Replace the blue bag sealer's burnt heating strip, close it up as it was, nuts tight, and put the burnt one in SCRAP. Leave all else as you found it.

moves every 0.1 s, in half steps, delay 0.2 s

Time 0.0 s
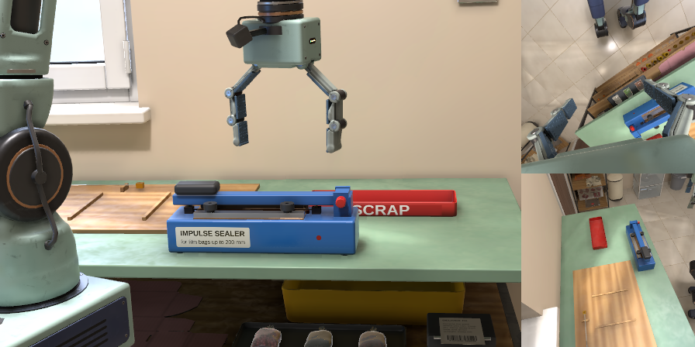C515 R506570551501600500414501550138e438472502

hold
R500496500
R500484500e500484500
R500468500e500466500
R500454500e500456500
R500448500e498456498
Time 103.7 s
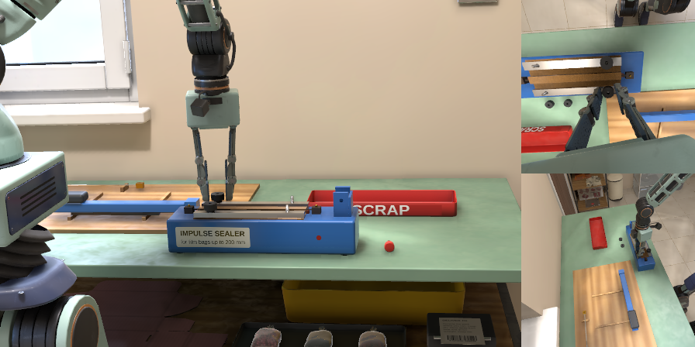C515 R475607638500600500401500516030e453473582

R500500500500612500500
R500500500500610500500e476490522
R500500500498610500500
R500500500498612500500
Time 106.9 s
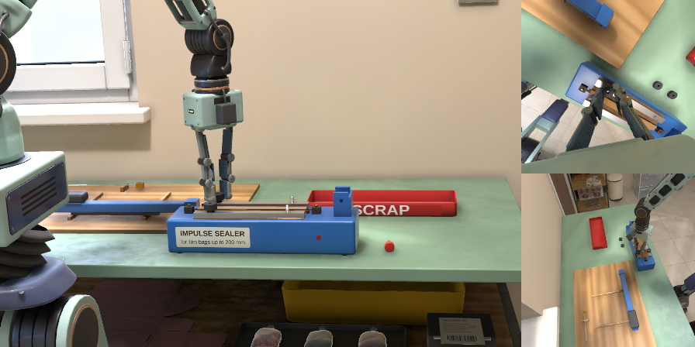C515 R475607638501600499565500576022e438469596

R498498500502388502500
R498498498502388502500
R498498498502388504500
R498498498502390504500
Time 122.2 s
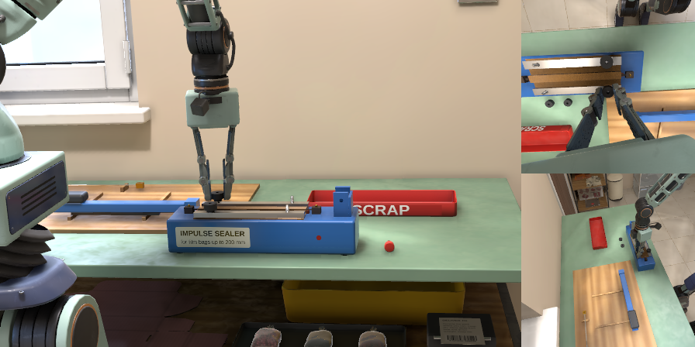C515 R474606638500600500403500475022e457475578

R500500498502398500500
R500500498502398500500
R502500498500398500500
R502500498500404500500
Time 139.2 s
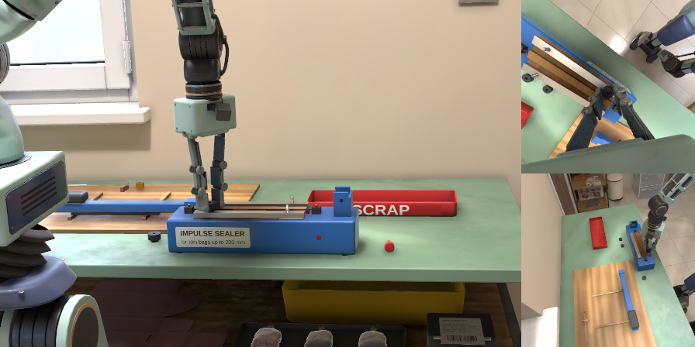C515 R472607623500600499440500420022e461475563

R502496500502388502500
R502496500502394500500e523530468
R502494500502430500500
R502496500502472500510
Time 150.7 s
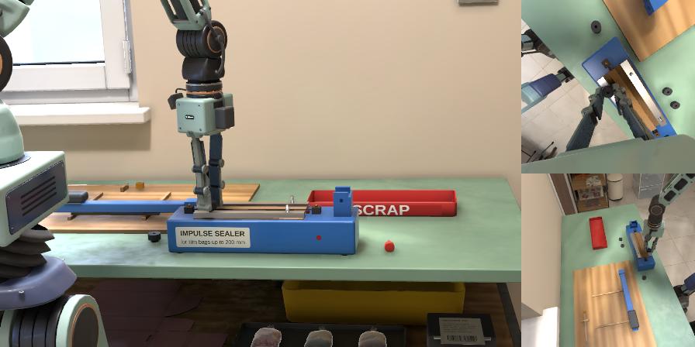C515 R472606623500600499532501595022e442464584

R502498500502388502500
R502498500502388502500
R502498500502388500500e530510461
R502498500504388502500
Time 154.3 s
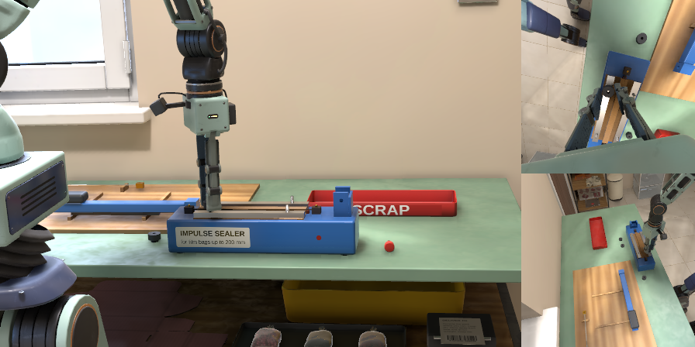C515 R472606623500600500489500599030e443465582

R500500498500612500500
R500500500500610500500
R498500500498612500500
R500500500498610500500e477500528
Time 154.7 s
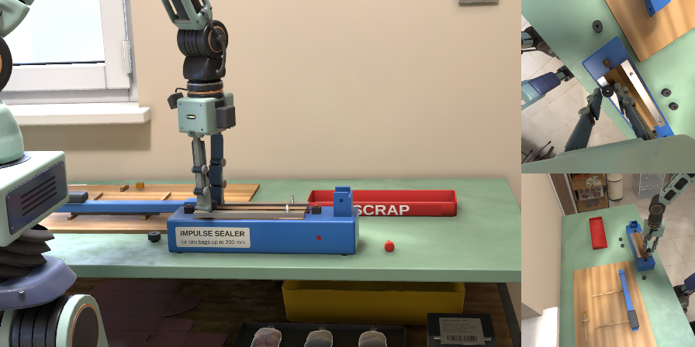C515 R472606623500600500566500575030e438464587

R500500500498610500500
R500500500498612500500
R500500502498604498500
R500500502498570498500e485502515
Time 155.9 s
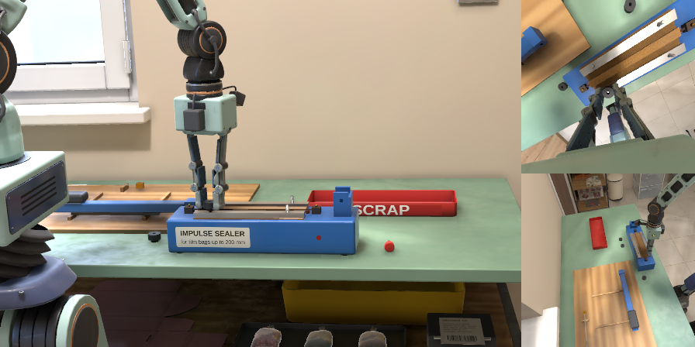C515 R472606624500600500590500457022e431464596

hold
R500498500500456500500
R500498500500412500500
R500498500502396500500
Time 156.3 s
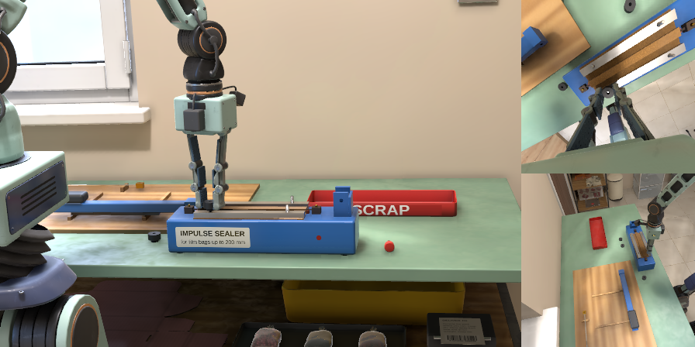C515 R472606624500600500595500467022e431464595

R500498500502398500500
R502498500502394500500
R502498500502396500500e527500467
R502498500502394502500
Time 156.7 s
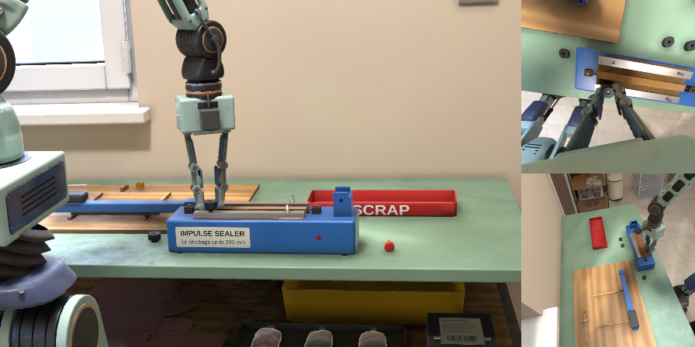C515 R472606624500600499590500543022e435464591

R502498500502396502500
R502498500502396500500
R502498500502396500500
R502498500502396500500e527504465
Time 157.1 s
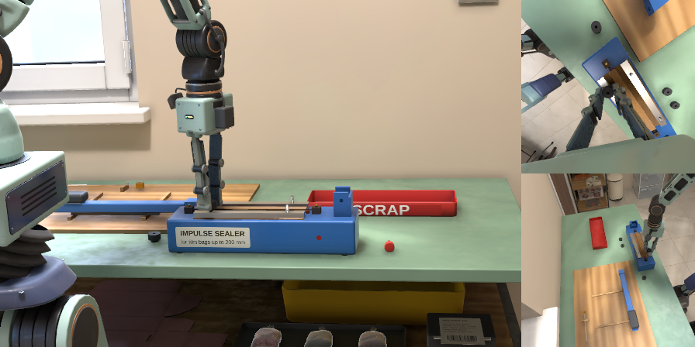C515 R472606624500600499533501594022e441464585

R502496500502398500500
R502496500502398502500
R502496500502396502500
R502496500502396502500
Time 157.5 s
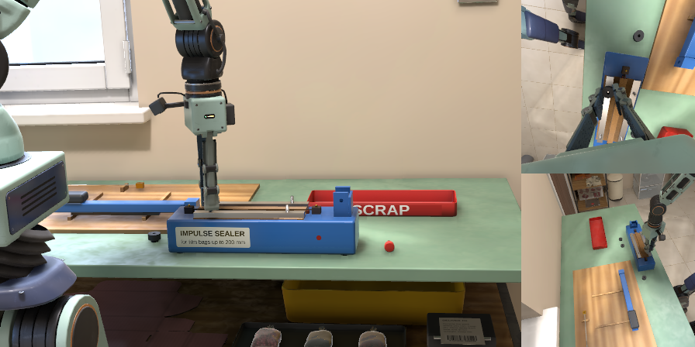C515 R472606623500600499457501590022e446466579

R502496500502394502500e529512463
R502496500502396502500
R502496502502396502500
R502496502502398502500
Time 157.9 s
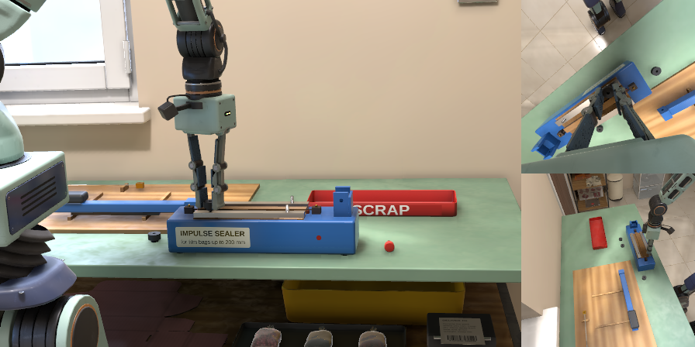C515 R472606623500600499406500534022e452468572

R502496502502396502500e530518461
R502496502502396502500
R502496500502398502500
R502500500502396500500
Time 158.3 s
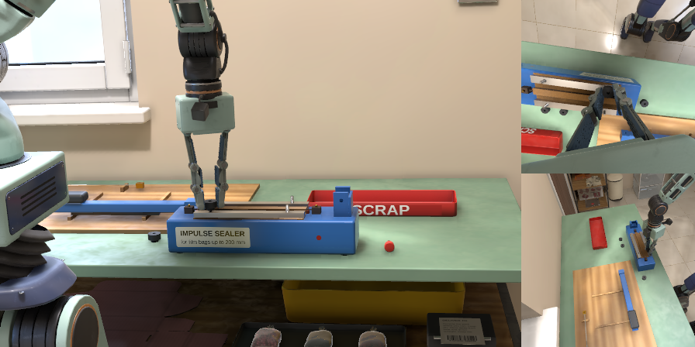C515 R472606623500600499409499458022e458472566

R500500500502394500500e527526467
R500500500502396500500
R500502500502404500500
R500502500500434500500
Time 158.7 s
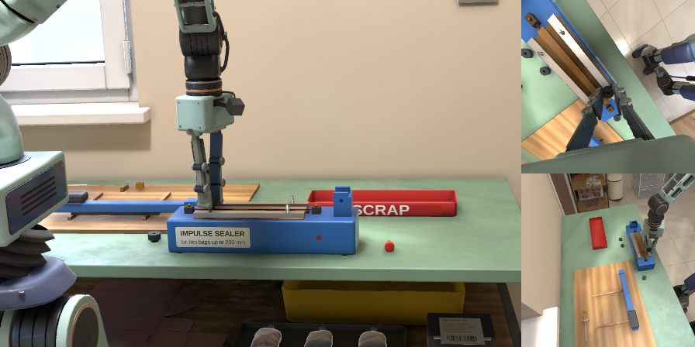C515 R472606624500600500465500406022e463477559

R500500500500468500500
R500492500500488500500
R500486500
hold
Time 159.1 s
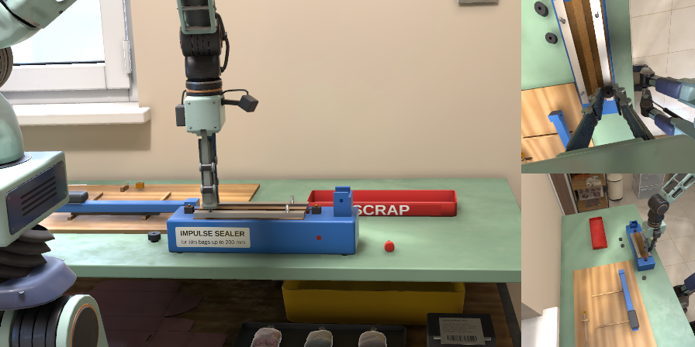C515 R472605624500600500496500400022e465479557

hold
hold
hold
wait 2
R500502500
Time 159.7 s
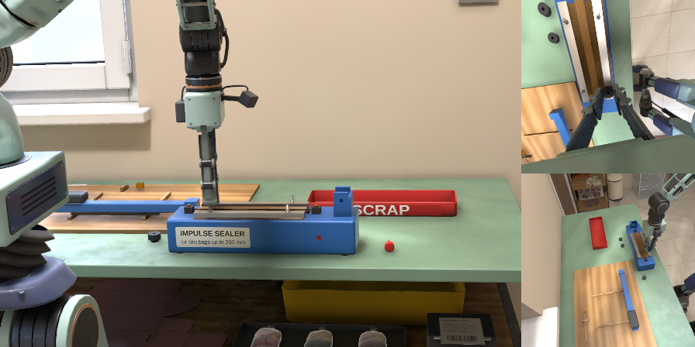C515 R472604624500600500496500400022e464478557

hold
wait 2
R500482500e499496488
R494466501500506500500
R470468503500542500500
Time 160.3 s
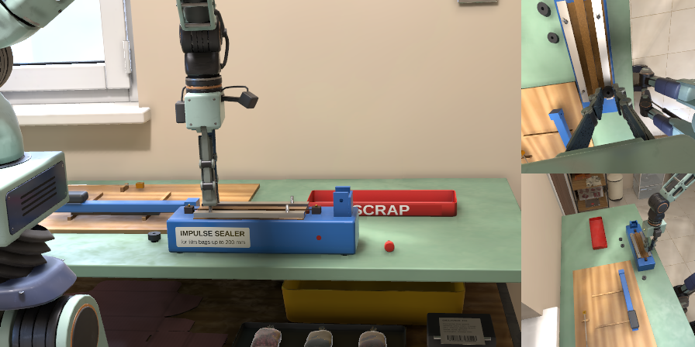C515 R472604624500600500496500400022e464478556

R444480507498582500500
R429498511498600500500
R425514511498602502500
R427528511500604502500e460476560
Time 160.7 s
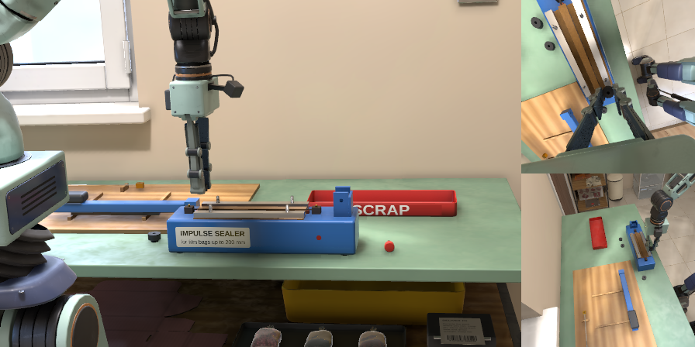C515 R464598625501600500458500409022e455469562

R431536511500604500500e464486564
R436544508498604500500
R444552507498606500500
R460562506500604500500
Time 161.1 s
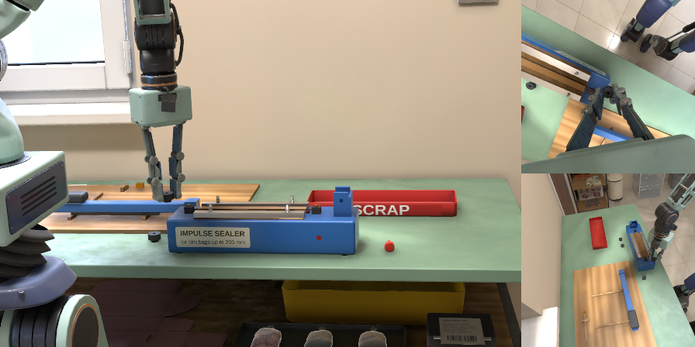C515 R449605627500600500407500465022e447465576

R472568503500596500500
R486556501500560500500
R496542500500524500500
R500534500
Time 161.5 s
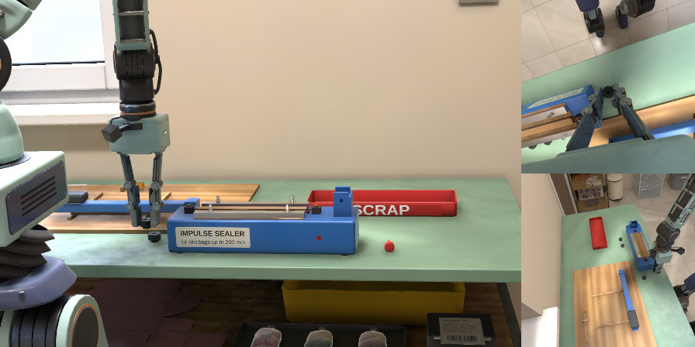C515 R441618628500600500406500534022e441469593

R500532500
R500522500
R500510500
hold
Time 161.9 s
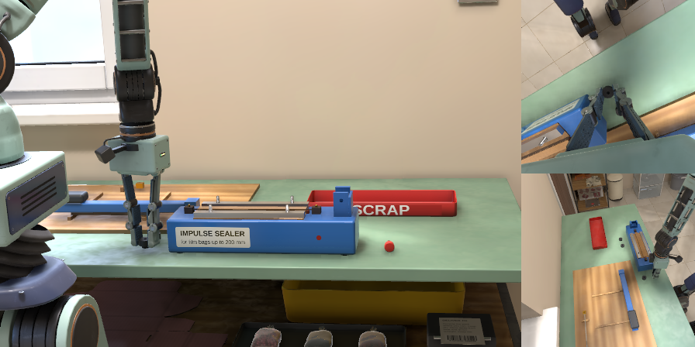C515 R441626628499600500408500539022e441473599

hold
R500500500500500500511
hold
hold
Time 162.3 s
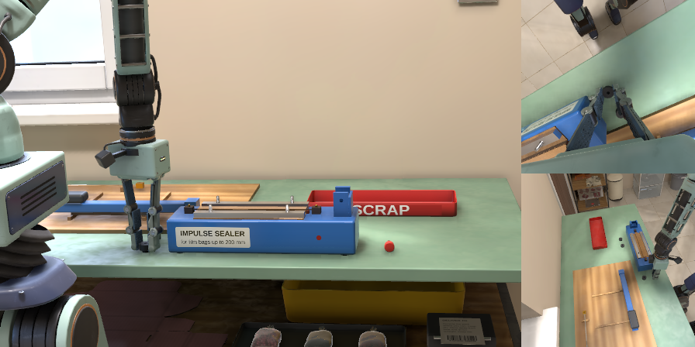C515 R441626628500600500408500539022e441473600

hold
R500490500
R500474500
R500462500
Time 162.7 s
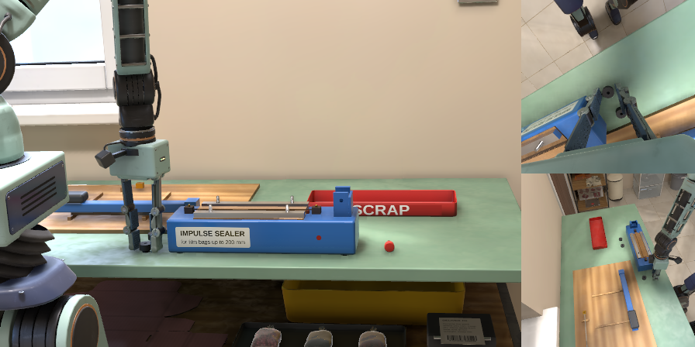C515 R441626628500600500408500539033e441473599

R500458500
R506446499500482500500e507472443
R516426498500454500500
R534416495500434500488
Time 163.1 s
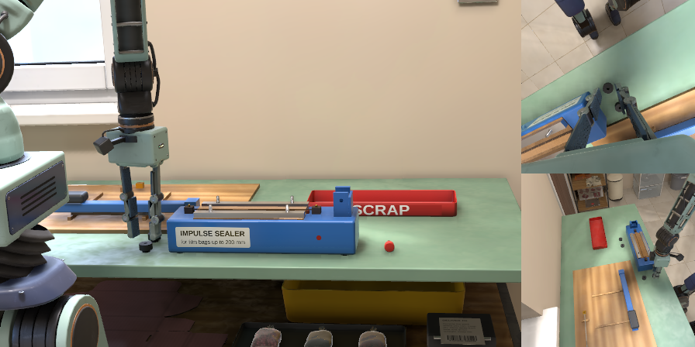C515 R441618628500600500407500537033e441467590

R552420493500428502500
R569430489500426502500
R581442486500424502500
R587456487500426500500e539516430
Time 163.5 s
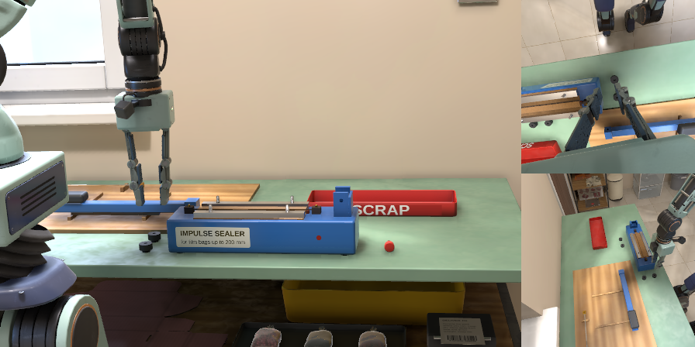C515 R449600627500600500400500491022e444461571

R591468487502426500500e544526439
R597480485502426500500e549534447
R599494484500426500500e554546455
R593518487500426500500
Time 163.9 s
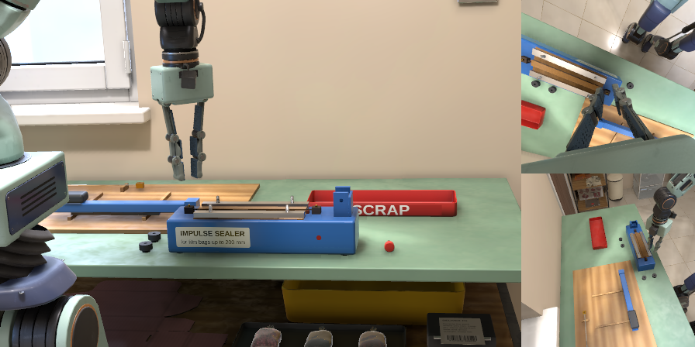C515 R468591624500600500420500440021e453466557

R581544488502428500500
R559556490502434498500
R532556495500448498500
R512544499500464498500
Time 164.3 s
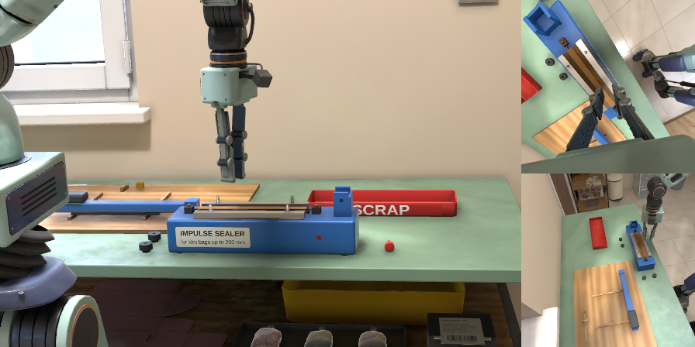C515 R487597621499600500463500407021e465480551

R502520502502484498500
R500504500
hold
hold
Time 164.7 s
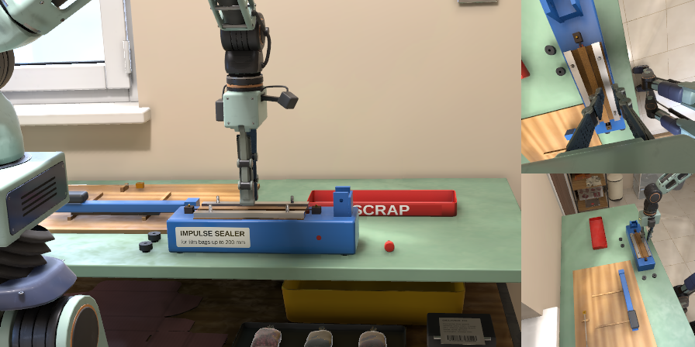C515 R489604620499600500484500401021e468484552

Re493490511
R498500500e479470534
Re467456551
R500500502e463458556
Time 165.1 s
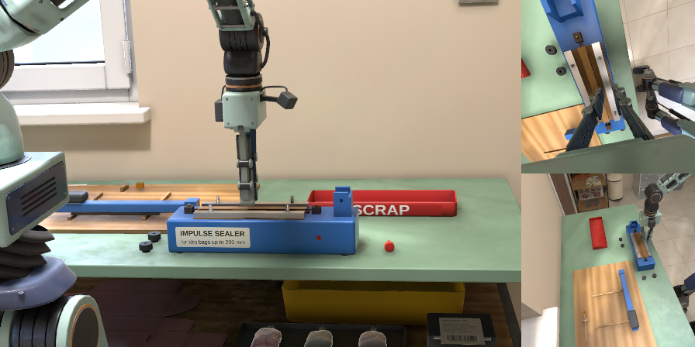C515 R489604620500600500483500401021e466481555

Re463466554
R500500500e465470552
Re465474552
Re465478552
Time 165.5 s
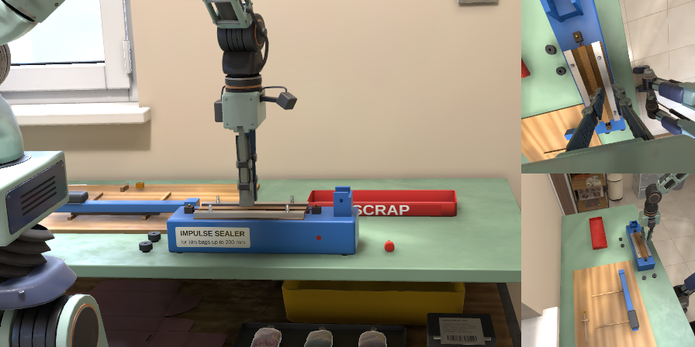C515 R489604620500600500483500401021e458473566

Re467482549
R500500500e468486547
Re468490545
Re474494539
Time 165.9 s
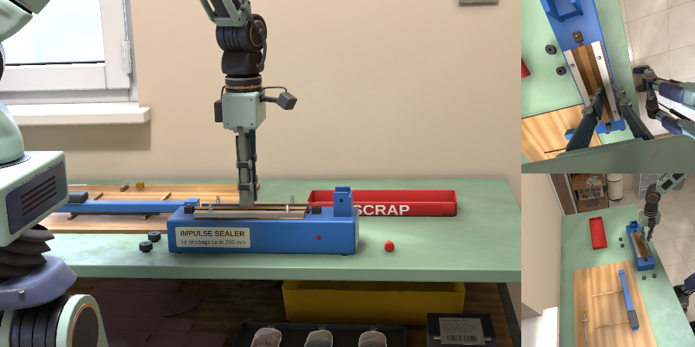C515 R489604620500600500483500401021e451468576

hold
hold
hold
R500504498498500500500
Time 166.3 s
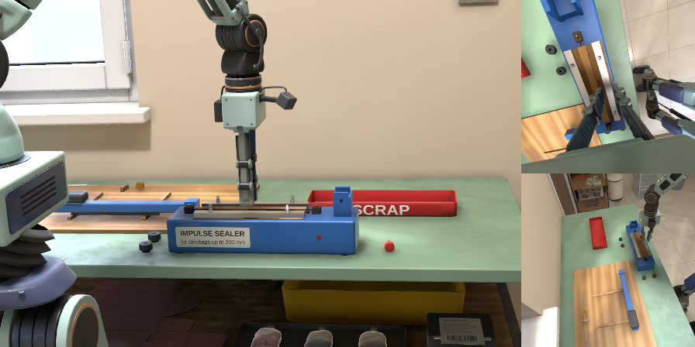C515 R489604620500600500483500401021e448468581

R500510498498502500500
R500522498
R500530498
R500524500
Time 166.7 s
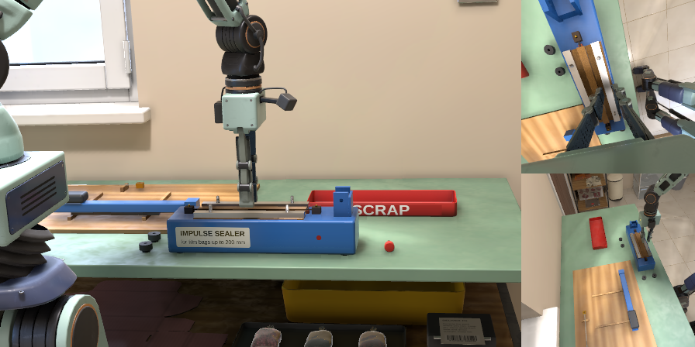C515 R489606620500600499483499402021e449469582

hold
R500502500
R500500500
hold
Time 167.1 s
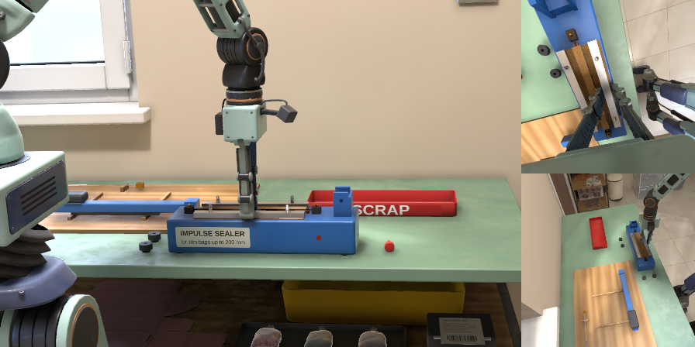C515 R489610620500600499483499402021e450471583

hold
R500500500500500500488
hold
hold
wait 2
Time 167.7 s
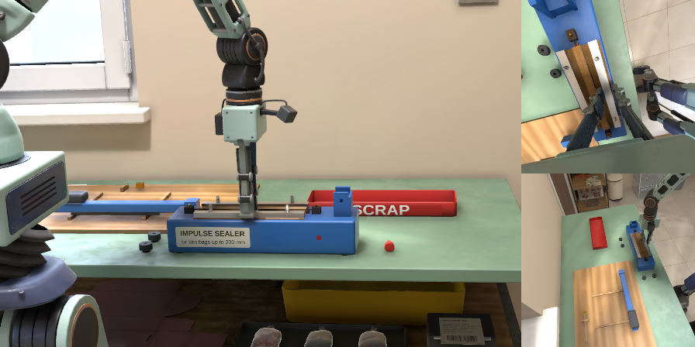C515 R489610620500600500483500402016e450471583

hold
hold
hold
R500480498
R500462498
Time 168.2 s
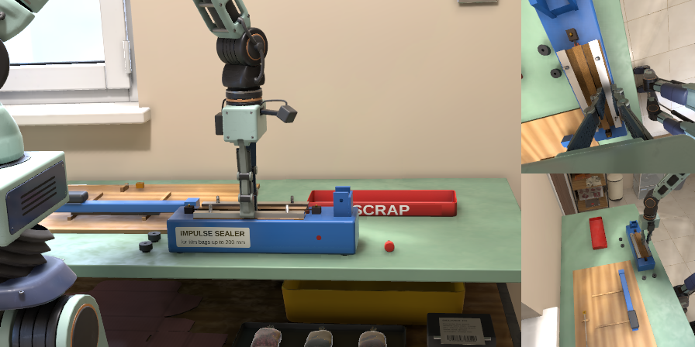C515 R489610620500600500483500402015e450471583

R500452498
R500456500
R500468500
R497478506
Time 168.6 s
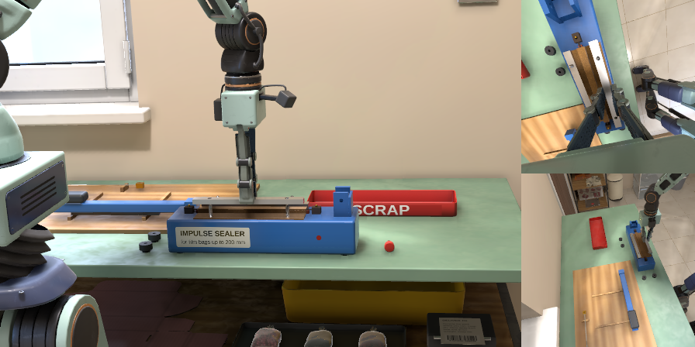C515 R489601620500600499482499402015e446466580

R482468526
R467454551
R452476569
R445512580
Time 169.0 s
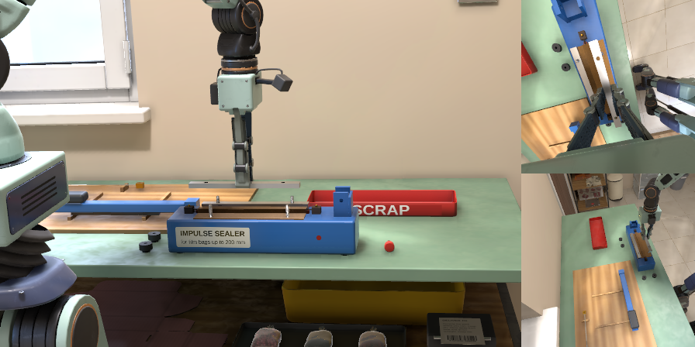C515 R486594625500600500482500402015e442463580

R444540582
R447550577
R453560571
R456572565
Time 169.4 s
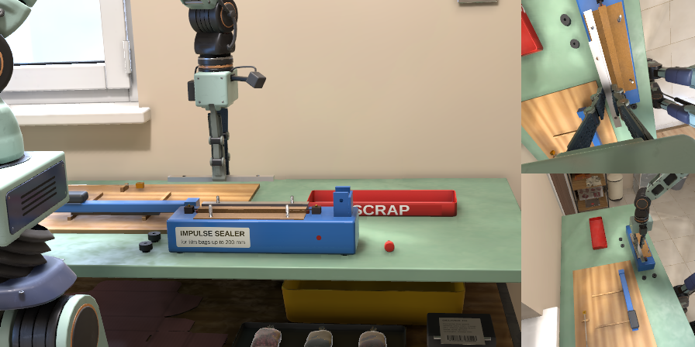C515 R474600642500600499483499402015e440467592

R463584552
R473588537
R488572517
R497550506
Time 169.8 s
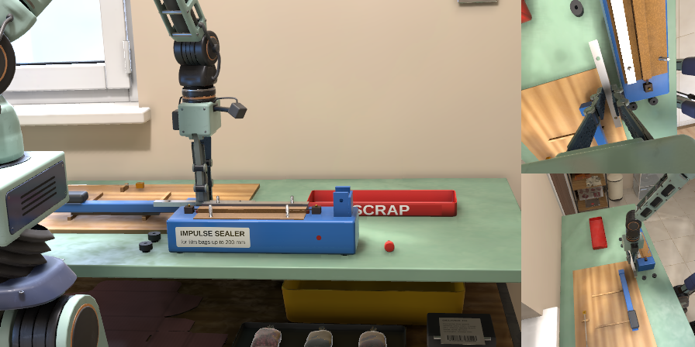C515 R466617654500600499483499402015e442479605

R500524500
R500510498
hold
hold
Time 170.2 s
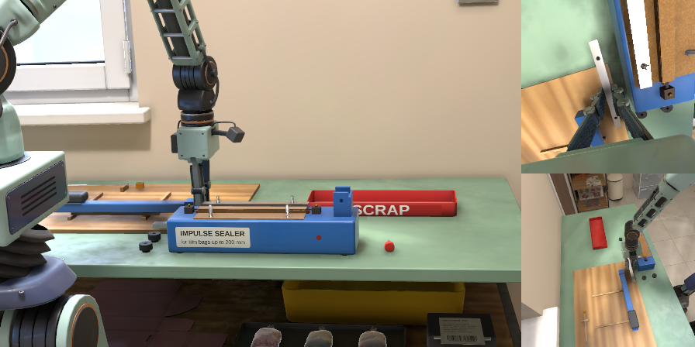C515 R466624655500600500483500402015e443483609

R500502498500498500511
hold
hold
hold
R500490500
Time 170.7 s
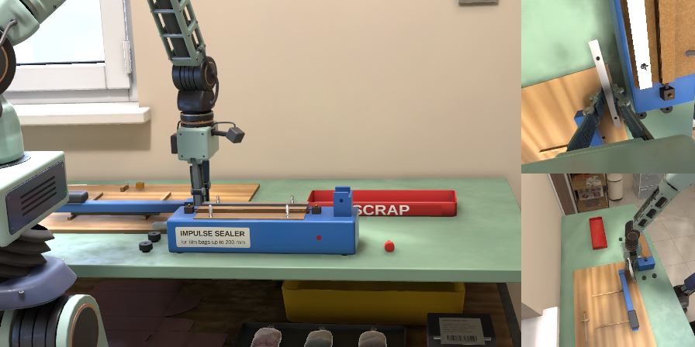C515 R466625655500600500483500401026e444483609

R500470500
R506446497
R517424490
R532416479500500500495
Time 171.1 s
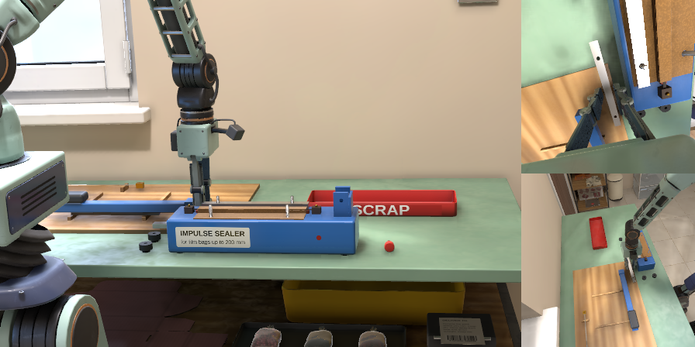C515 R466620654500600500483500401026e442479606

R545422465
R558436456
R568448451
R573468449
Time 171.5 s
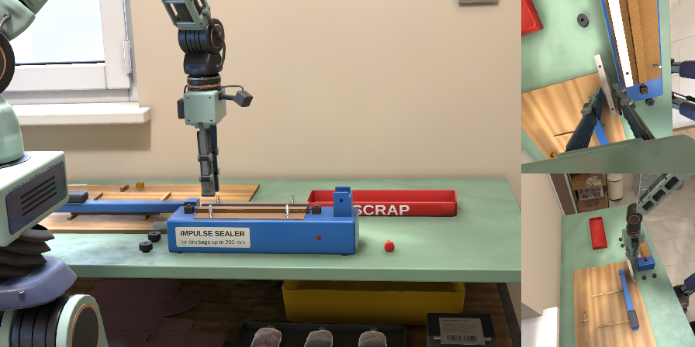C515 R473603649500600500483500401021e442470594

R573494447
R560520456498502500500
R536540474
R515538490
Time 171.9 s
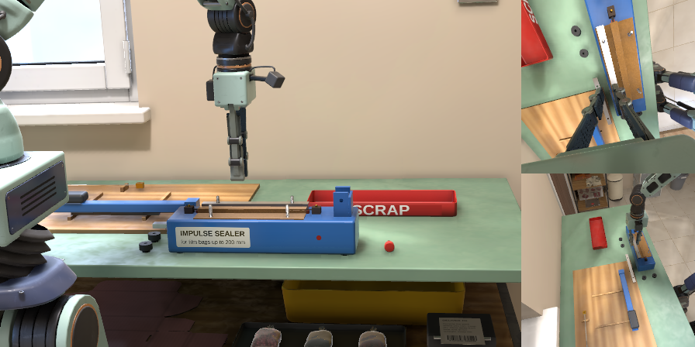C515 R489598637500600500483500401021e448471587

R504520496e503508510
Re495500507
hold
hold
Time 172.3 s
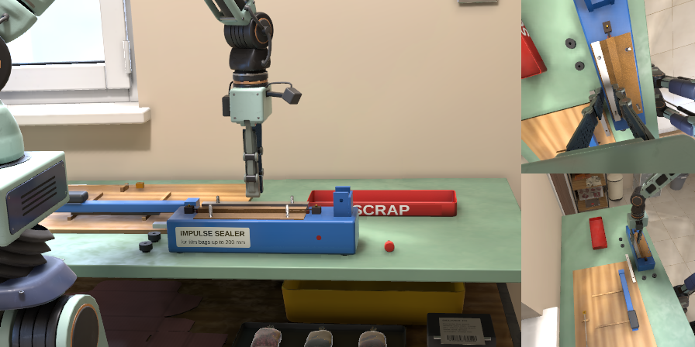C515 R492604635500600499483499402021e450473589

R500504500
R500510502502500500500
R500520502
R500528500
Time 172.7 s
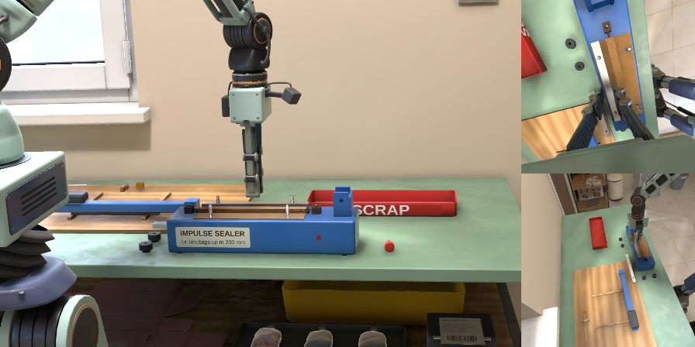C515 R492605635500600499483499402021e450474589

R500522500
R500510500
hold
hold
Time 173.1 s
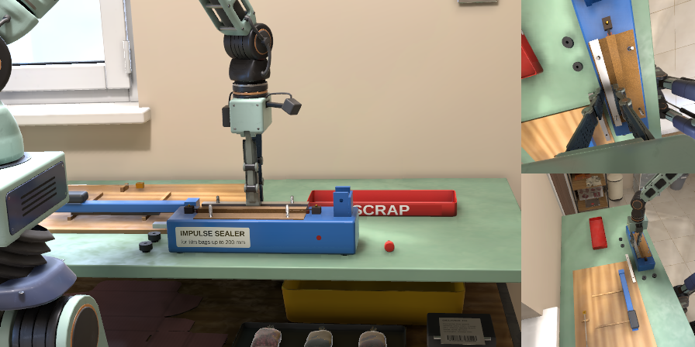C515 R492609635500600500483500402021e452476590

hold
R502500500500500500488
hold
R500500500
hold
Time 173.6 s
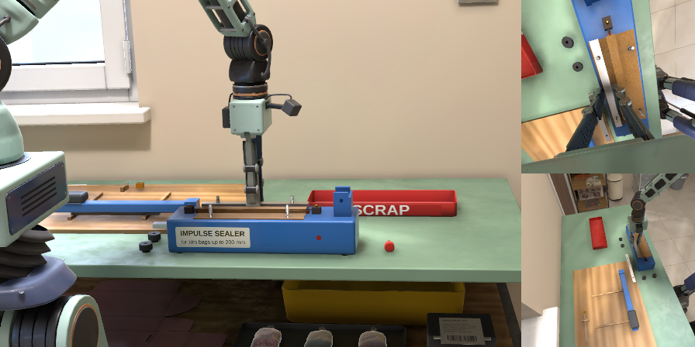C515 R492610635500600500483500402016e452476590

hold
hold
R500500500
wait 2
R500482500
R500462500
